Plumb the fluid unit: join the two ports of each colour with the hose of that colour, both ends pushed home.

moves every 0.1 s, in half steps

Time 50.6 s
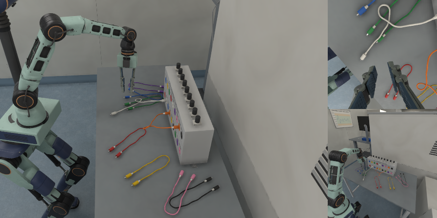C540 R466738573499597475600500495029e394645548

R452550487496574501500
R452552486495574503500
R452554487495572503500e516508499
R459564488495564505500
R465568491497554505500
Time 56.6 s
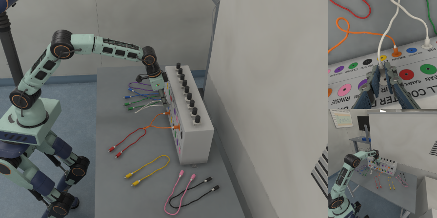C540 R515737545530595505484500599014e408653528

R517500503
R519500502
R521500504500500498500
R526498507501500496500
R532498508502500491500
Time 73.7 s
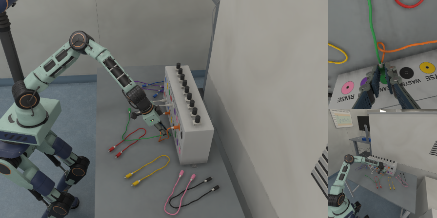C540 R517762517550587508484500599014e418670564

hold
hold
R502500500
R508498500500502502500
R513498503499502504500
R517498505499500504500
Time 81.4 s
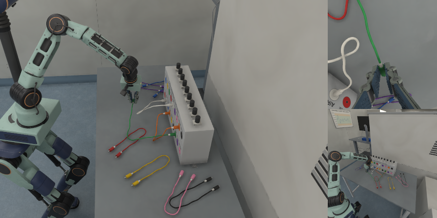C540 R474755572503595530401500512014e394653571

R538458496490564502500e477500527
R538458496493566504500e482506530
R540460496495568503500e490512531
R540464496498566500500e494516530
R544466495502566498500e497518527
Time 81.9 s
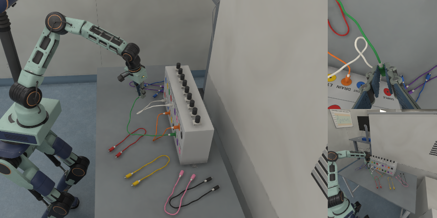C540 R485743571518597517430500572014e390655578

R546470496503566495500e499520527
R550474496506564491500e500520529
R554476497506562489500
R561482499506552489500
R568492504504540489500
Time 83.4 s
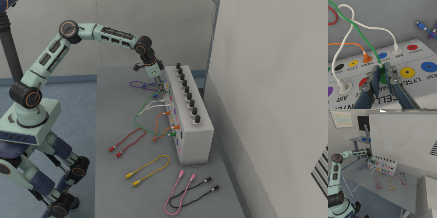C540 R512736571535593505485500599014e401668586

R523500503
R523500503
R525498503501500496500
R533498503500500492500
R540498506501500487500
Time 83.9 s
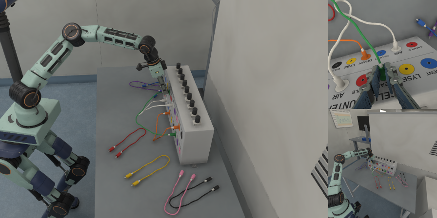C540 R515737572534594506484500599014e405671584

R546498507501500485500
R542496506
R538496504
R523498501500500492500
R508498498501500494500
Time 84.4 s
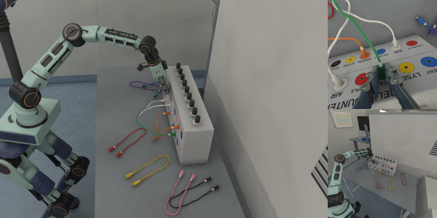C540 R516737572535594506484500599014e406671584

R500498498499500496500e488494509
R493498497500502498500e491498508
R493498495500502500500e493498506
R493498495
hold
hold
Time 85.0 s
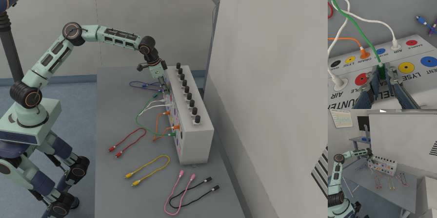C540 R516737572536593506484500599014e404671586

R498498498498500502515
R500500500
R502500500500500500500
R498496500
R477476497
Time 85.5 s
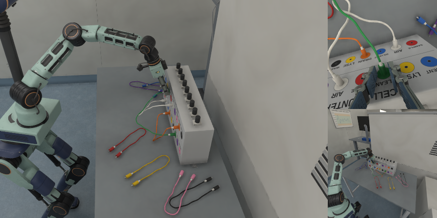C540 R516736572535593506484500599029e405671585

R450456494498500502500
R418462497498500509500
R394482502497500517500e435466513
R388496521495500526500e447482519
R396500542494500532500e463494520
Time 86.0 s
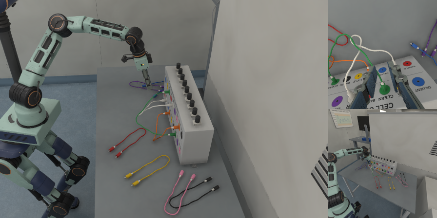C540 R491729574523597503484500599029e389662588

R425496550496500529500e485504515
R452492545496500521500
R477494525497500513500
hold
hold
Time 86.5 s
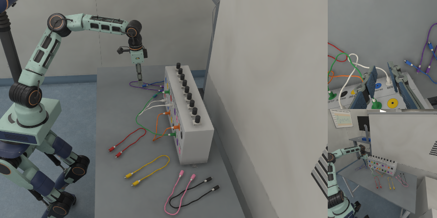C540 R482728582510599501484501599029e387662590

hold
R500500502
B500503502
B500508507
B499513512
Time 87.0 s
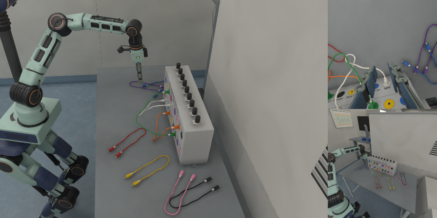C540 R481728586510600501483500599029e387662592

B499518516
B499523519
B499527523
B498531526
B498533528
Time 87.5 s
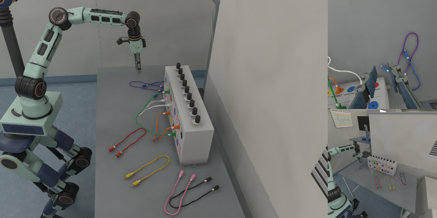C540 R478728608510600502476501597029e384662608

B498535530
B498535531
B498536532
B498535531
B498535530
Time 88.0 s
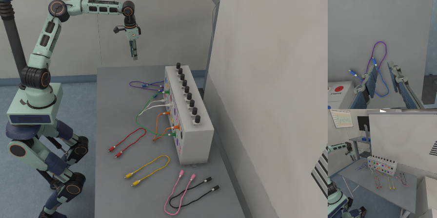C540 R470728642509600503465501594029e376663632

B498532527
B499528524
B499525522
B499521518
B499516514
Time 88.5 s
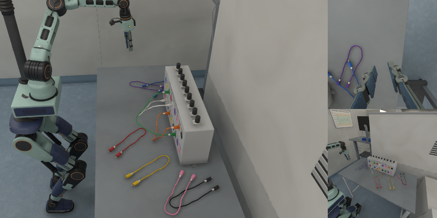C540 R460728670509600504456501590029e368663649

B500510509
B500505505
hold
hold
hold
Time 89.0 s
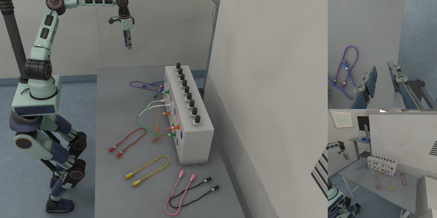C540 R459728673509600504455501589029e366663652

hold
R502500498500504500500
R508502490500520500500
R514506481500540500500
R521510473500556498500
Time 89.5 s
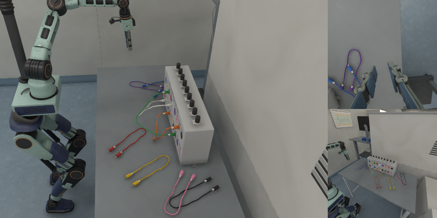C540 R461729670510599502474501597029e367664653

R526510468500568498500e513528522
R530512465502572498500e519534523
R528512466500572498500e522532518
R528512466500572498500e526532517
R526512468500572498500e530532514
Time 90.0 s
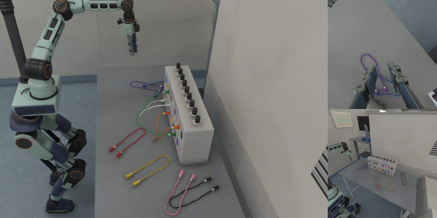C540 R468732661511599495540500592029e373672658

R526516466500572498500e533534513
R526518468500572498500
R524520468498572498500
R523522471498572498500
R523524471498574498500e542538504
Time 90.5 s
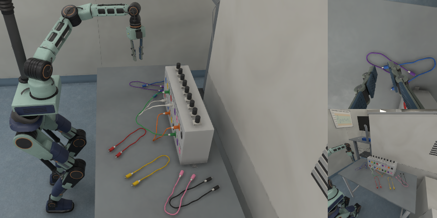C540 R474737653507599488586500551029e382681660

R521526473498572500500e547542500
R521528473498572500500
R521530473500572498500
R519530474500572498500
R517530476498572500500e546532486
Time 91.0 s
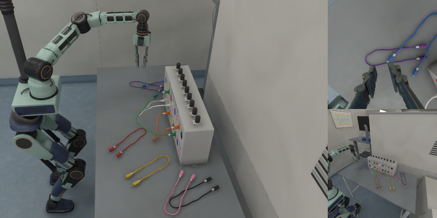C540 R480745645496599485598500478029e395690659

R519532476498572500500e550534483
R521532475498572500500e546518474
R519530476498572500500e542504469
R520530477500572500500e541510471
R518542480500566500500
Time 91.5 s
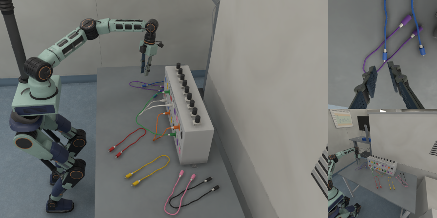C540 R486754639486598489562500422029e407695652

R514554481500556502500
R508556488500536500500
R505550495500516500500
R500532502
hold
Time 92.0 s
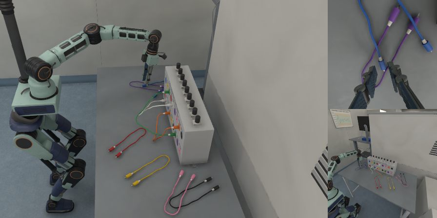C540 R487766637483598493543501410029e412701650

hold
hold
R500512498500500498492
R500522498499500496500
R498530500e495522513
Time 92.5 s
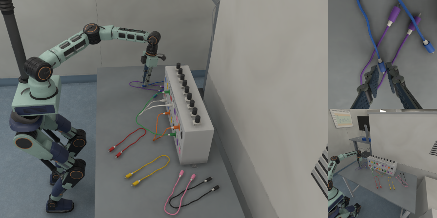C540 R487768636484598492543500410020e411702651

R500528500e498520509
R500520500
R498510500
R497504507
R497502513
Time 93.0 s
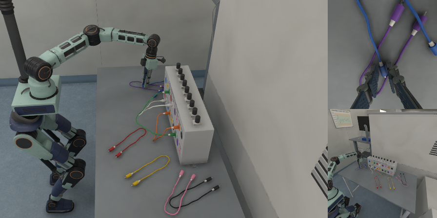C540 R487773637485599492543500410021e410705653

hold
R498502500
R501506496
R502508498
hold
R500504500500500500490
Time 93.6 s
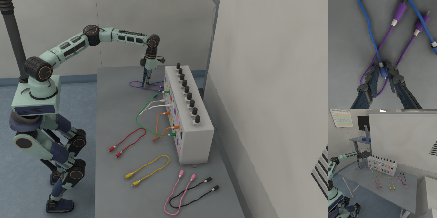C540 R486774638485599492543500410021e410705653

R500504500500500500490
R500504500500500500490
R500504500500500500493
hold
hold
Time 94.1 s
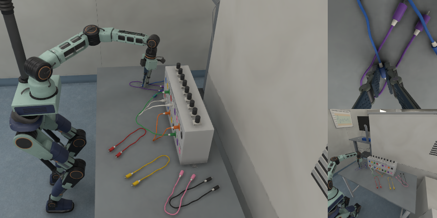C540 R486774638485599492543500410014e410705653

hold
hold
R495470497500496500500
R486438491500490500500
R462420473500474500500e462456516
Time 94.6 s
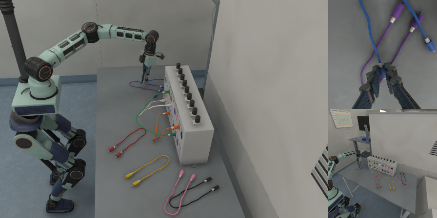C540 R485767637485599492546500411013e408701653

R438424456498458500500
R431426443498444500500
R439422433498436500500
R454416428498434502500e452436496
R468410425498434502500e466434483
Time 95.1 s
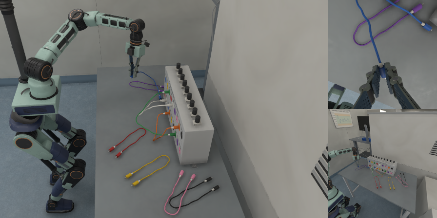C540 R469744619493599486587499451013e392685658

R478404425498434500500e472430471
R485402428500436500500e474426463
R487400429500436500500e478426454
R489402429498438500500
R490402431498438500500
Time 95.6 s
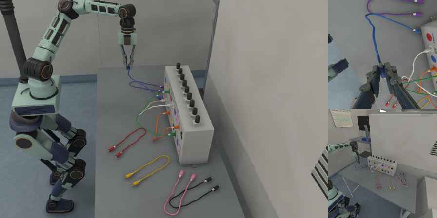C540 R465717600502599484600499508013e384665647

R492402432500438500500
R492404430500436500500
R494414432500436500500e483444428
R501446445500432500500e487456435
R511488463500430502500
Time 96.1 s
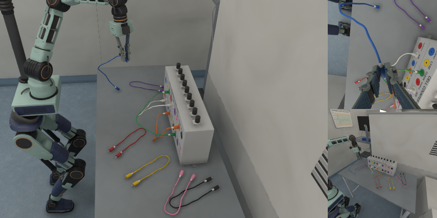C540 R464697583510599489576499565013e379648628

R524542487498432500500
R532586508500438500500
R537608521500444500500
R542612526500446500500e527512501
R549606531500446500500e542520506
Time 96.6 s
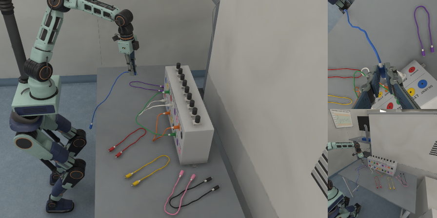C540 R473721586513599496530500596013e382646621

R563596536500446500500e556528505
R580574541500448498500e572538501
R594548542500452498500e581548497
R593528536500464500500e580550493
R585520527502476500500e571550489
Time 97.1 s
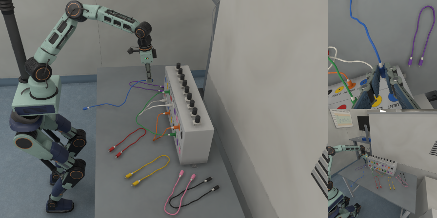C540 R496735595512599501488501599013e401657621

R570512520502488498500
R556510515502494498500
R532504508
R511502502
hold
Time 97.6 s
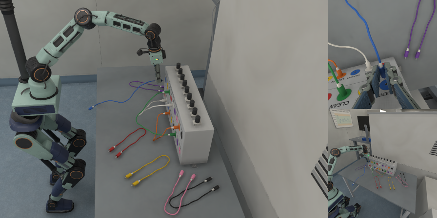C540 R506737598513599502483500599013e412665619

hold
hold
hold
hold
hold
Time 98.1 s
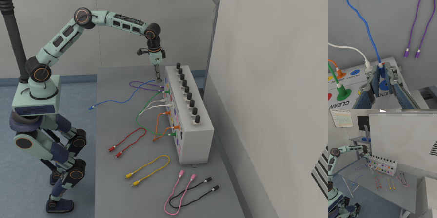C540 R506737598513599502483500599013e411665619

hold
hold
R506498499
R512494500
R516496501
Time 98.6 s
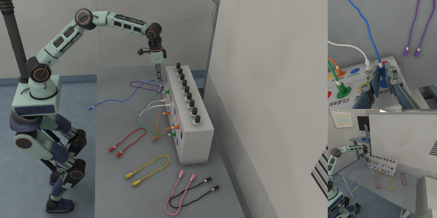C540 R507736598513599502483500599013e412666618

R519498502
R519500504
R521502504
R526498505501500496500
R532496506502500489500
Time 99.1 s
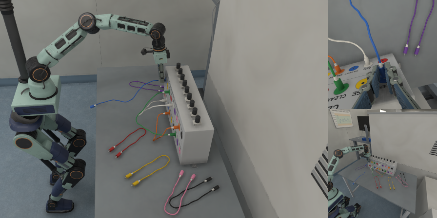C540 R510737599511599503484499599014e417670616

R540496506501500487500
R546496507501500485500
R544496507
R538494506
R526494505500500490500
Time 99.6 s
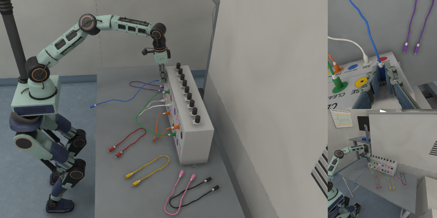C540 R512737599512599503484499599013e418671615

R511496502501500494500
R500496500499500496500
R496496499
R494496499500498498500
hold
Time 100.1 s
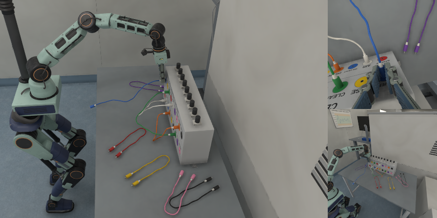C540 R512737599514599503483500599013e416669616

hold
R498496498500500502516
R498498498
hold
R494494499
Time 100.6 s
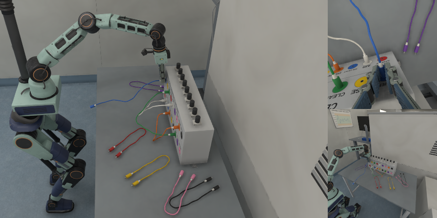C540 R512737599513599503483500599013e416669616

R477474497500504500500e482484510
R452450494500510500500e461464516
R425436491500528500500
R415456493500550502500
R418480497498564502500
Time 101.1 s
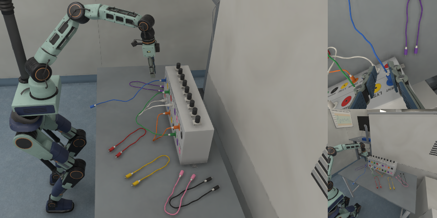C540 R496726597514599500510499599030e404659621

R422498496498570502500e438476546
R427512495498572502500e448490546
R429520494501572504500e454498542
R429524494501570504500e460504543
R431528492498570502500
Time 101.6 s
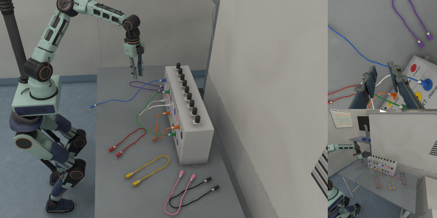C540 R478729596511599493565499576030e388655632

R433530492498572502500
R431532492500572502500
R433532492500570502500e479524545
R433532492501570504500e485530546
R433532494500572502500e487532544
